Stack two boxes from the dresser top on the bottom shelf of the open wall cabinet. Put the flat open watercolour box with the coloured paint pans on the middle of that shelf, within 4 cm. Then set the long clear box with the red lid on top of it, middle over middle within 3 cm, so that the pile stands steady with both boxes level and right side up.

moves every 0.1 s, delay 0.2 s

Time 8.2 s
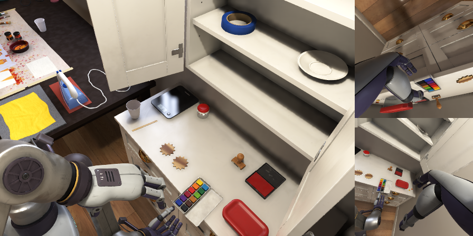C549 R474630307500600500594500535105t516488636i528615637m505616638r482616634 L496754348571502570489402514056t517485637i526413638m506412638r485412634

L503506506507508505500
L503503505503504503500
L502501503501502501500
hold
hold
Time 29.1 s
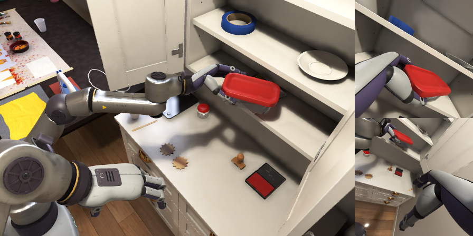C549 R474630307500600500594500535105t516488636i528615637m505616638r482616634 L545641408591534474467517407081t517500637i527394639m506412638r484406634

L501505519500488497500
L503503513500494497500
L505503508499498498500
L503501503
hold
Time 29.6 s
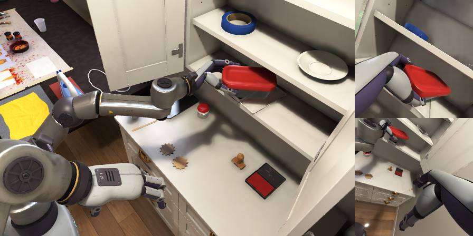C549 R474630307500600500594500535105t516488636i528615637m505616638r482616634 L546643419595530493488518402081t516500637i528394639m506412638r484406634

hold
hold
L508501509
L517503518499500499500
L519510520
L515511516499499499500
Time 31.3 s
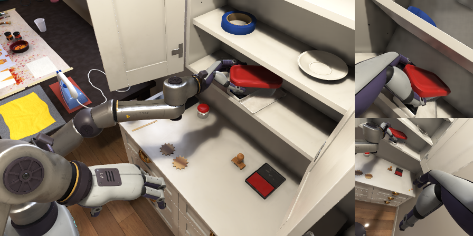C549 R474630307500600500594500535105t516488636i528615637m506616638r482616634 L554649427596528493489516402082t516500637i528392639m506411638r484406634

Lt500501501i500499500m500497500r500497500
Lt501504500m500493500r499493500
Lt501508499i500497499m500482500r499484500
Lt501508498i500496499m500479500r499487500
Lt500505499m500483500r499490500
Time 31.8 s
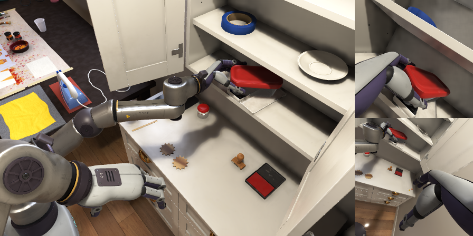C549 R474630307500600500594500535105t516488636i528615637m506616638r482616634 L554649427596528493489516402094t516507637i528389638m505405638r484399634

Lt500501500r499494500
hold
L498500500m500499499
L489498501500500501500
L478495502500500503500
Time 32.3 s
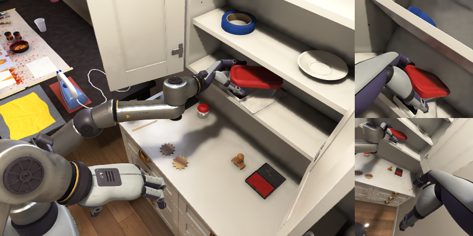C549 R474630307500600500594500535105t516488636i528615637m505616638r482616634 L554649427596528493489516402106t517512636i528385637m506385638r482384634

L470493502500500504500
L467493501500501504500
L464493498500501504500
L463493493500500504500
L463493486500500504500
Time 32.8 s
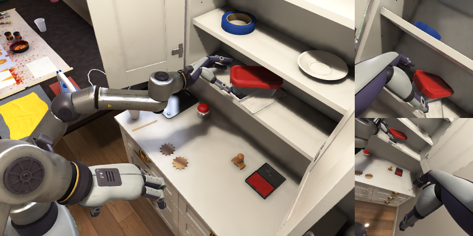C549 R474630307500600500594500535105t516488636i528615637m506616638r482616634 L541646428594533493488515402106t517513636i528385637m506384637r482384634

L463492480500501504500
L465493477501501504500
L468494478501500504500
L475495482500500504500
L484497489
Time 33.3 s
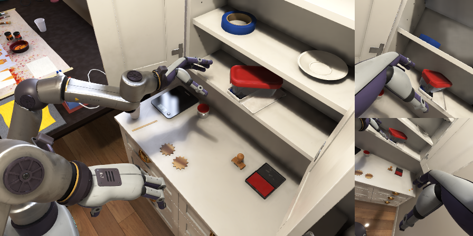C549 R474630307500600500594500535105t516488636i528615637m506616638r482616634 L521642419592538494487516402106t517513636i528385637m505384637r482384634

L493499495
hold
L500501499
hold
hold
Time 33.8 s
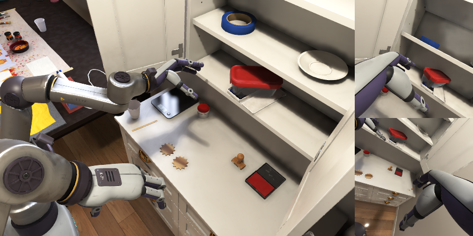C549 R474630307500600500594500535105t516488636i528615637m506616638r482616634 L515641415591541494486515402106t517513636i528385637m505384637r482384634

hold
hold
hold
hold
hold
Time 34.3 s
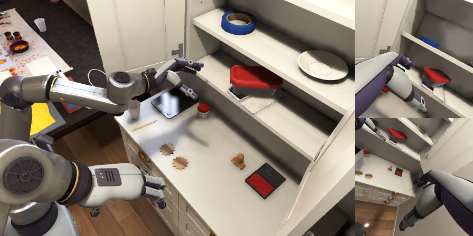C549 R474630307500600500594500535105t516488636i528615637m506616638r482616634 L515641415591541493486515402106t517513636i528385637m506384637r482384634

hold
hold
hold
hold
hold
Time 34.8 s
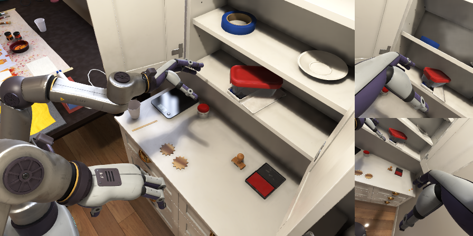C549 R474630307500600500594500535105t516488636i528615637m506616638r482616634 L515641415591541493486515402106t517513636i528385637m506384637r482384634

done
